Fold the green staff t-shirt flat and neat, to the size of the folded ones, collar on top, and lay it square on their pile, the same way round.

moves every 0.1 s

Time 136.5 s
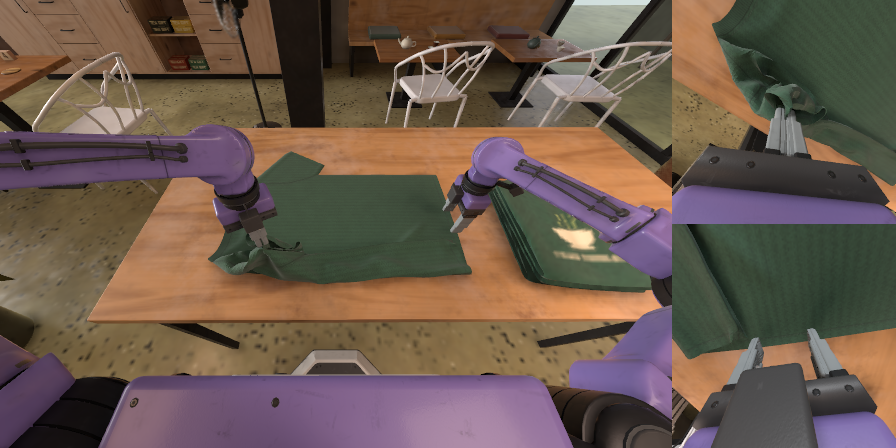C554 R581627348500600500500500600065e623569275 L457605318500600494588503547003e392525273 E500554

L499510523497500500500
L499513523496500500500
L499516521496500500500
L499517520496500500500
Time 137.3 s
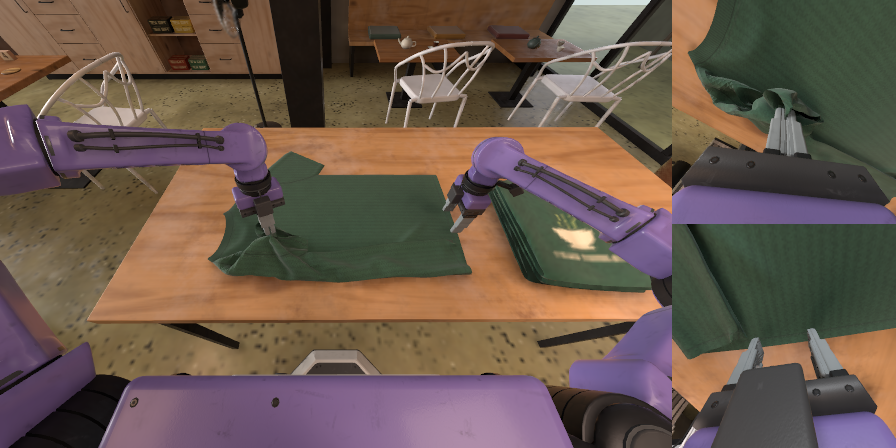C554 R581627348500600500500500600065e623569275 L456616332500599485588507546003e399530286 E500554

L500519512498499499500
L500518510497500500500
L500518508
L500517506498500500500e503512511
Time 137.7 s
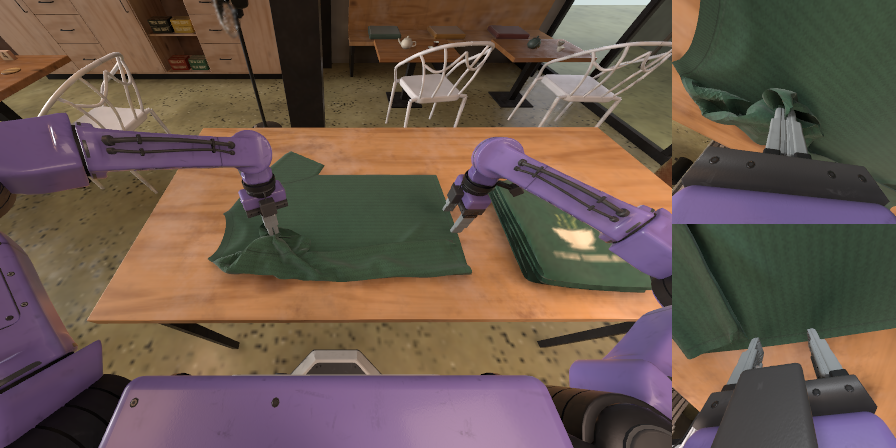C554 R581627348500600500500500600065e623569275 L456623335500598482588509546003e402534291 E500554

L500515505
L499512504
L500508502499500500500
L500504501
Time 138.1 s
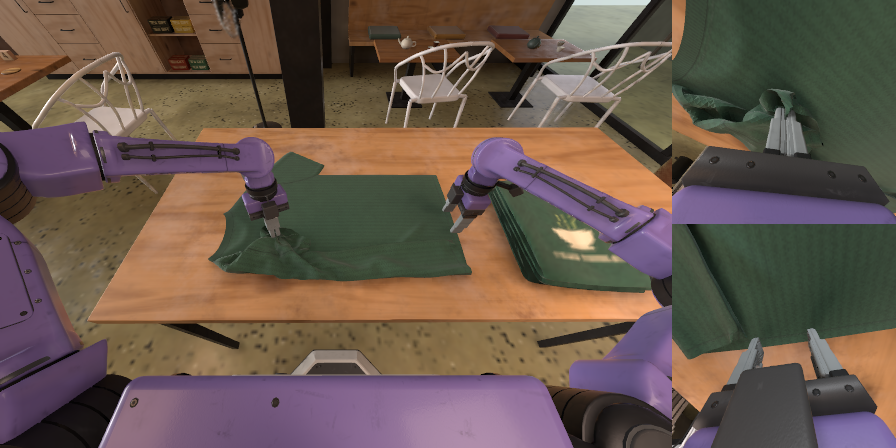C554 R581628348500600500500500600065e623569275 L456627336500598480588509546003e402537293 E500554

hold
hold
hold
L500500500500500500510
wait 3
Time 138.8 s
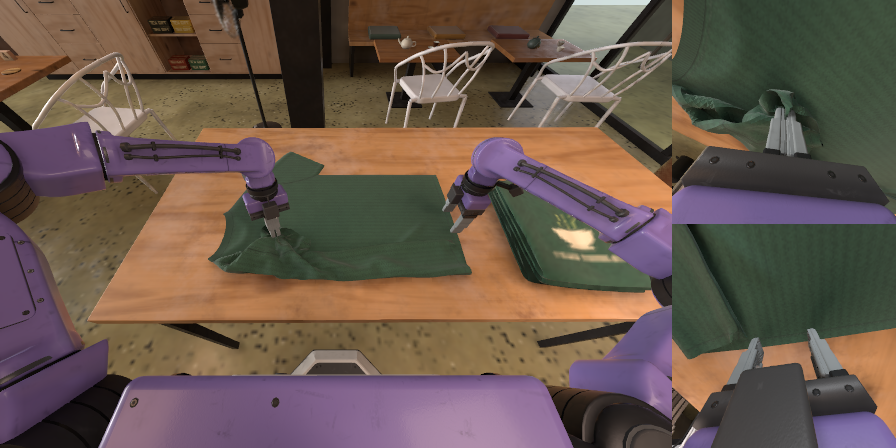C554 R581628348500600500500500600065e623569275 L456627336500598480588509546012e402537294 E500554

hold
L500499499500500500497
hold
hold
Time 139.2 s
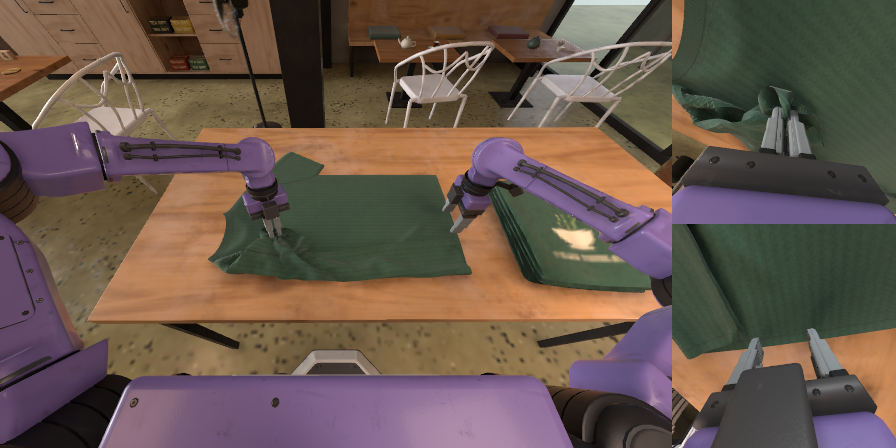C554 R581628348500600500500500600065e623569275 L456627336500598480588509546009e402537294 E500554

L500500500500500500515
hold
L500499500500500500514
hold
